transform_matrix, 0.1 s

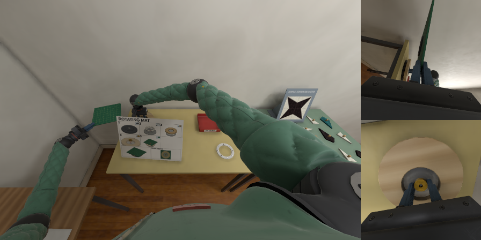R 890 127 40, 0 0 -100, 20 98 0, 33. L 881 490 88, 65 -76 0, 0 0 100, 5. Base. Head -14 48. Camera 143 -13 813, 64 -17 -75, -25 -97 1
right matrix: -0.979 0.203 0.002 0.890 0.203 0.979 0.001 0.127 -0.001 0.001 -1.000 0.040; gripper: 0.033
left matrix: 0.760 -0.001 0.650 0.881 0.650 -0.004 -0.760 0.490 0.003 1.000 -0.002 0.088; gripper: 0.005
base: 0.000 0.000 0.000
head: -0.250 0.838

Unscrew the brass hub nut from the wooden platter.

right matrix: -0.962 -0.272 0.000 0.890 -0.272 0.962 0.001 0.127 0.000 0.001 -1.000 0.040; gripper: 0.023
left matrix: 0.760 -0.010 0.650 0.881 0.650 0.005 -0.760 0.490 0.005 1.000 0.011 0.088; gripper: 0.000
